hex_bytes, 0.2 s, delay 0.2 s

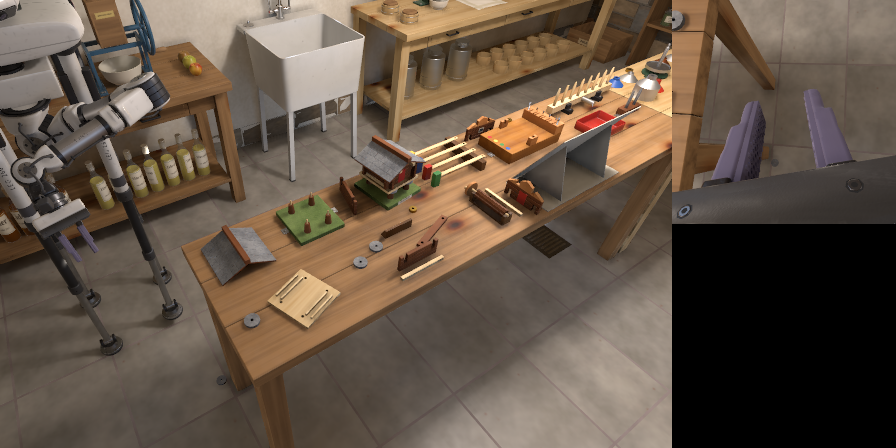R -610 807 742, 48 75 -44, -68 0 -74, 31. Base. Camera 1873, 0 69 72, 100 0 0

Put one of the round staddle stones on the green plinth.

800800800800800800B7D7FF6C9800
